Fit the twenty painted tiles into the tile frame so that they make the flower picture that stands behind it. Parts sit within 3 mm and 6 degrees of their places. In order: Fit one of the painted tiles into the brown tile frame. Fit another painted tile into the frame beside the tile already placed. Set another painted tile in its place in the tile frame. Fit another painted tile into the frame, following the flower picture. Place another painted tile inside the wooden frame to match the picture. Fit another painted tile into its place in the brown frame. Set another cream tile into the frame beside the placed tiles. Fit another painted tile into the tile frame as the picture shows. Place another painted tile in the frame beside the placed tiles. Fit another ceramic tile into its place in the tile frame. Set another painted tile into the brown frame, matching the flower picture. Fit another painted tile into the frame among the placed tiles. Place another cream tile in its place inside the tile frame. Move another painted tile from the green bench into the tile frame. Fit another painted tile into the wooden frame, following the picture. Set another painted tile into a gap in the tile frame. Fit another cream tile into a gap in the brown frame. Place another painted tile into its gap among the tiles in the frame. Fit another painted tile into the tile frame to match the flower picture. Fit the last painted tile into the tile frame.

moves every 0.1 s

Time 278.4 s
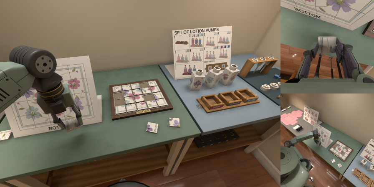C543 R438599321499600500589501545047e409554235

R552497528500529499500
R551499531500529499500
R549501533500529500500e504503557
R547503534501529500500
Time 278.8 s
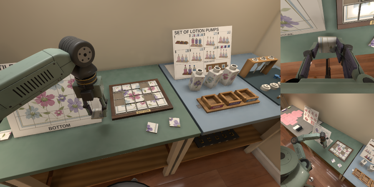C543 R460598334500600500600500502047e410553257

R546505538501530499500
R541506540500528499500
R541507543500529500500
R539508546501529500500
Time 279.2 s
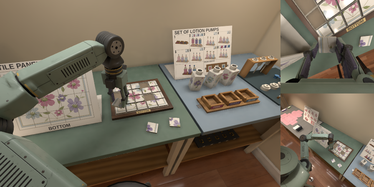C543 R478601351500600499592500461047e418555283

R535510548501529500500
R532511550501529499500
R531511551501528499500
R529512552502527500500
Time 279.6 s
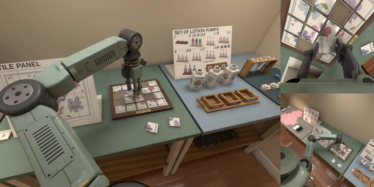C543 R493605372500600499568499426047e431558304

R525512553502527500500
R524512555501527500500
R521512552501525500500
R518512547502522500500
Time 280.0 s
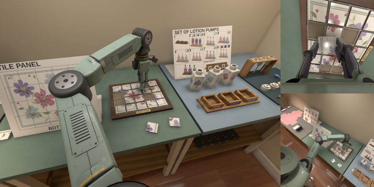C543 R503610395500600498534498406047e450562321

R511511534502515500500
R506510521502509500500
R501506510
R499502503501501500500
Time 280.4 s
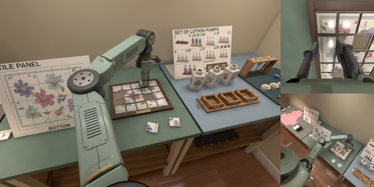C543 R506614402500600500523500403047e459564326

hold
hold
R500503501
R500505501
R500507501
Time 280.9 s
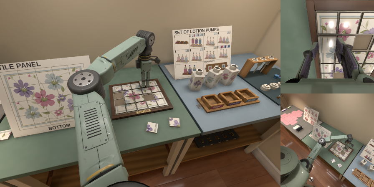C543 R506615403500600500522500403047e459565326

R500506500
R500504500
R500502500500500500510
R500501500500500500507
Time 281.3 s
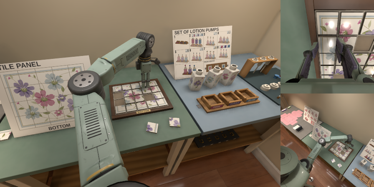C543 R506617403500600500523500403049e459566326

R500500500
hold
R500499499500500500507
R502494495500501500500
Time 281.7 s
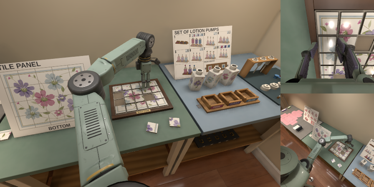C543 R506617403500600500523500403055e459566326

R506488488500502500500
R514484473500504500500
R521485458500506500500
R527489448499507500500
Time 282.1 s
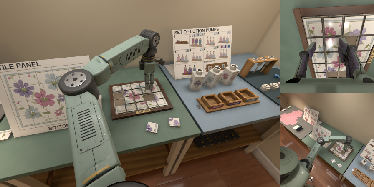C543 R512611392500600501517501401062e454563323

R529493443499508500500
R531496440499508500500e488500493
R531498439499508500500
R531500440499509500500
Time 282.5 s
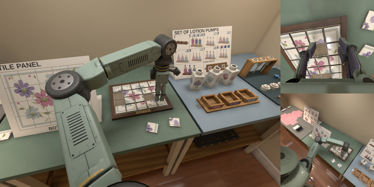C543 R525609367500600501505501400062e448562320

R531502441499509500500
R529505444498508499500
R525507450498507499500
R519509463499505500500
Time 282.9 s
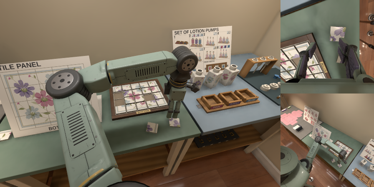C543 R536611343500600501493501400062e450561320

R512509478499503500500
R505506490
hold
hold
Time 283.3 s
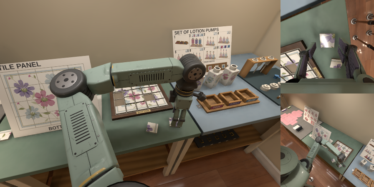C543 R540614337500600500491500400062e451561321

R501500500
R501501500
R501507500
R501514500
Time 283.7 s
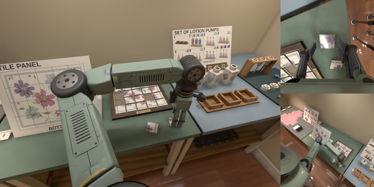C543 R540616337500600500491500400062e451562322

R501516500
R500513500
R500509499
R500505500500501500482
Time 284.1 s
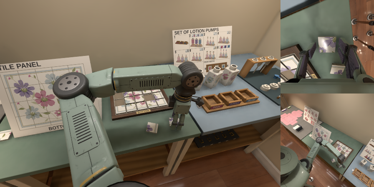C543 R540621337500600500490500400062e451565322

hold
R500500500500500500500
hold
hold
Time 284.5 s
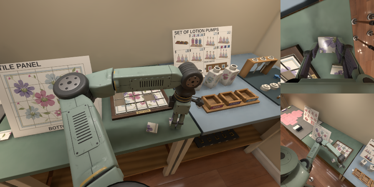C543 R540621337500600500490500400048e451565322

hold
R500499501
R498493502
R496486506500498500500
R488481517500496500500
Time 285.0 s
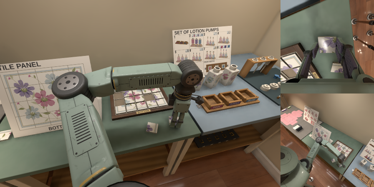C543 R539618338500600500491500400047e451564321

R479479530500493500500
R472483539500491500500
R468489544500489500500e490500493
R467496546500489500500e491502494
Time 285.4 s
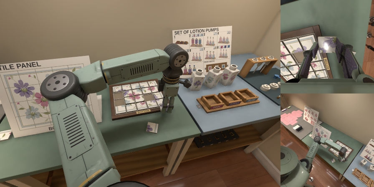C543 R528611354500600499504499400047e446562318

R467500545501489500500e495503497
R468503544501489501500
R473506538501491501500
R481508527501494501500
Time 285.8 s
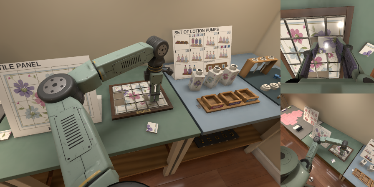C543 R515611372500600499519499402047e444563317

R489509517501496500500
R495506508501498500500
hold
hold
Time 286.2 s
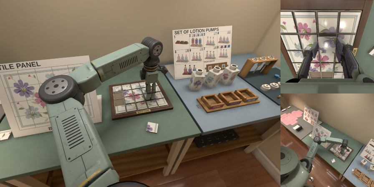C543 R512614376500600500523500403047e444564317

hold
R501503500
R501505500500501500500
R500506499
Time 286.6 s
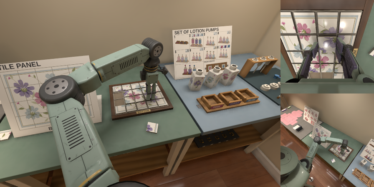C543 R512615376500600500522500402047e444565317

R500505499
R500504500
R500502500500500500510
R500501500500500500507
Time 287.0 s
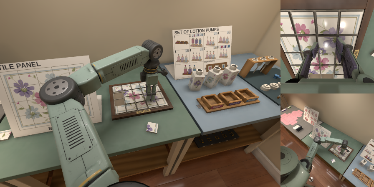C543 R512617376500600500522500402048e444565317

hold
hold
R500499499500499500507
R500494495500497500500
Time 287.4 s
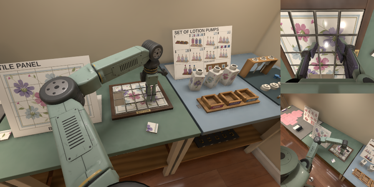C543 R512617376500600500522500403055e444565317

R500488489500492500500
R501485476500483500500
R501487464500475500500
R502490454500469500500
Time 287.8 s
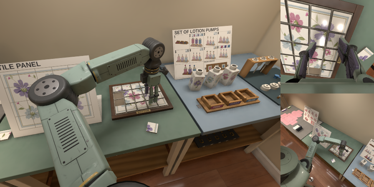C543 R512611366500600501544501410062e440561313

R502494451499466500500
R502497447499464500500
R502500447499463500500
R501503452499466500500
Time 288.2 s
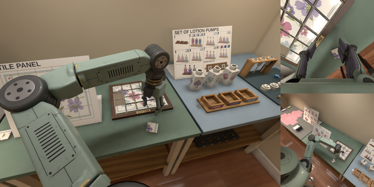C543 R513610345500600501583501444062e432555305

R501506456499469500500e488493484
R501508468499478499500
R501508481499487499500
R501506491499494500500
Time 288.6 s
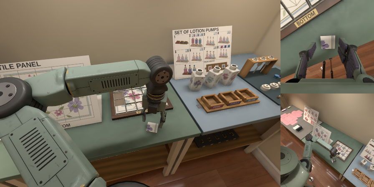C543 R513613331500600501597500475062e428553299

R501502497499498500500
hold
hold
R500507501
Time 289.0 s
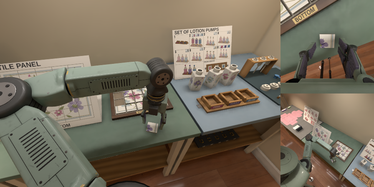C543 R514613330500600500597500477062e429553299

R500514501
R500515500
R500513500
R500509500
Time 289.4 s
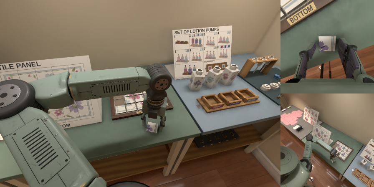C543 R514619330500600500597500477062e428556300

R500505500500499500482
hold
R500500500
hold
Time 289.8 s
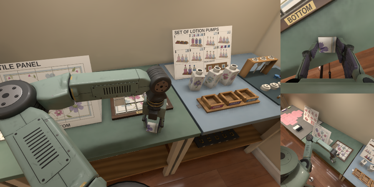C543 R514620330500600500597500478048e428556300

hold
hold
R500499500500501500496
R498493502500504500500
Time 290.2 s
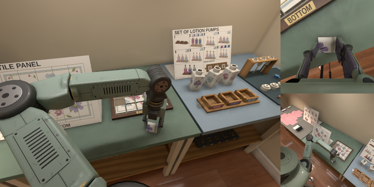C543 R514620330500600500597500476047e428556300

R495487505500508500500
R490484512500517500500
R484484518500527500500
R480486523500535500500
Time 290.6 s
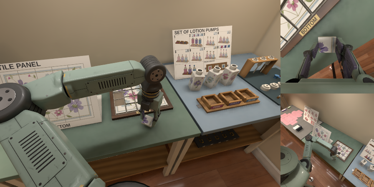C543 R508613336500600500586500448047e427556298

R479490525501538500500
R478493526501539500500
R478495525500539500500
R477496525500540501500
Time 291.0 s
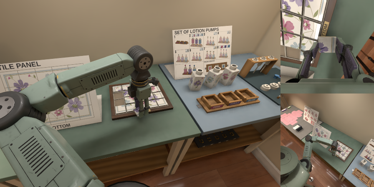C543 R499610347501600499544499410047e424562297

R478497526501540500500e498502498
R478498526501540500500e499495497
R477498525501540500500e500498499
R477499525501539500500e500507502
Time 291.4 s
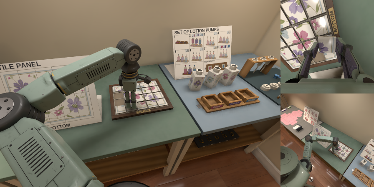C543 R489609358501600500486500401047e424562297

R478501525500539500500e501506503
R478502525500540501500e503493502
R478502526501540501500e503493502
R478501526501540500500
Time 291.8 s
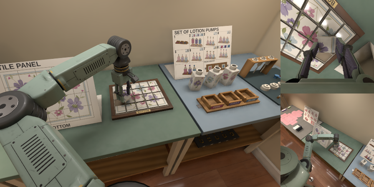C543 R479610369500600500433500425047e425562298

R479504525501539500500
R479505524501537500500
R482506520501532500500
R486507515500525500500
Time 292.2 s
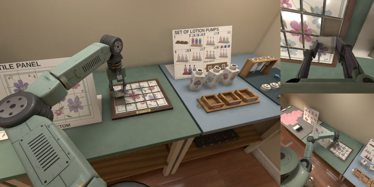C543 R471612378501600500405500467047e426565301

R492507510500516501500
R496504505501508501500
hold
hold
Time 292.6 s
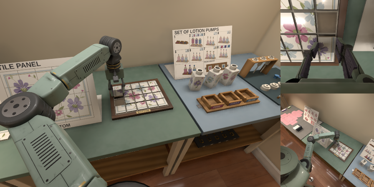C543 R469614380500600500403500478047e427567302

hold
R500503499
R500506499
R500507499
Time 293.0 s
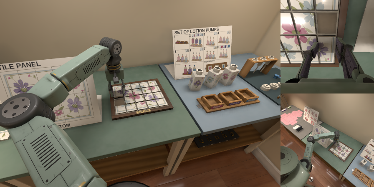C543 R469615380500600500403500477047e427567302

R501506500
hold
R500501500500500500510
R500501500500500500507
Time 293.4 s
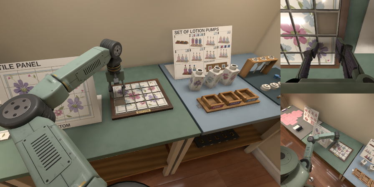C543 R469617380500600500403500477049e427568302

hold
R500500500
R500498499500500500507
R501492497500499500500
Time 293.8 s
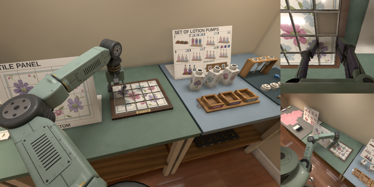C543 R470616380500600500403500477059e427568301

R503484493500498500500
R507475480500495500500
R510470466500492500500e490471479
R509471454499489500500e486467469
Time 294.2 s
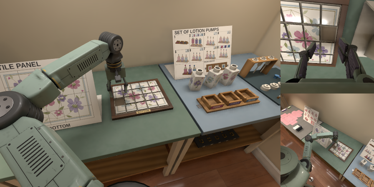C543 R473606369499600501405500469062e424561296

R504473447499486499500
R492475446499484499500
R480476447499482499500
R468479452499482500500
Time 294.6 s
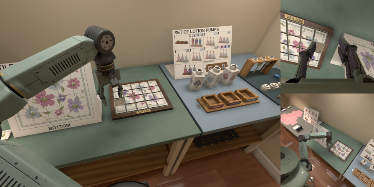C543 R468595347500600501415501447062e416552278

R458482457499482500500
R451486463499482499500
R446489468499483499500e492497447
R442491472498484500500e499486446
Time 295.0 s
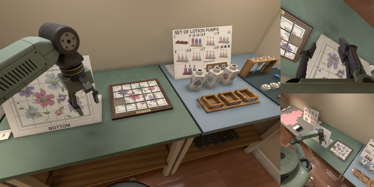C543 R447589331500600501432501427062e410551254

R442493475499485500500e502488453
R441496478499485500500e501498461
R439499479499485501500e500504468
R440501481500486501500e501505475
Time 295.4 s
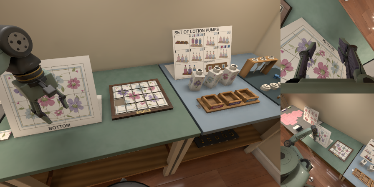C543 R421588322500600500449500414062e411549237

R438502482500486501500
R439505483500486500500
R438507484500485501500
R439509486499485501500
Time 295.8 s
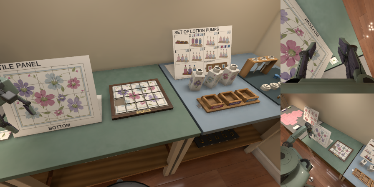C543 R395590315501600500469501405062e411552229

R439511488499485501500
R439515490500484501500
R441518494500482501500
R443523500500479501500
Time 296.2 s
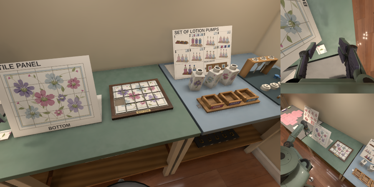C543 R369596311501600500494500400062e409555232

R449527508500478502500
R463532519500479502500
R477534526500481501500
R491528522500488501500
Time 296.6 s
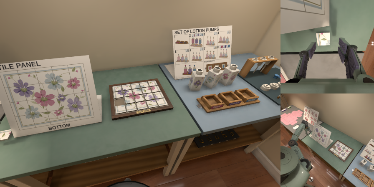C543 R355609318502600500523500403062e407561245

R498521514500494502500
R500512507
R501504503500499501500
hold
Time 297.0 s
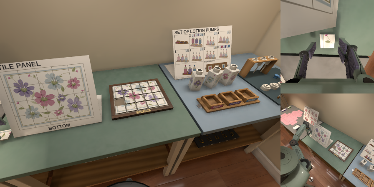C543 R355613320500600500526500404062e407564247

hold
R500507500
R500514500
R500516500
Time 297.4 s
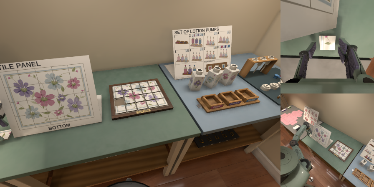C543 R355617320500600500526500404062e407565247

R500513500
R500509500
R500505500500500500482
R500502500
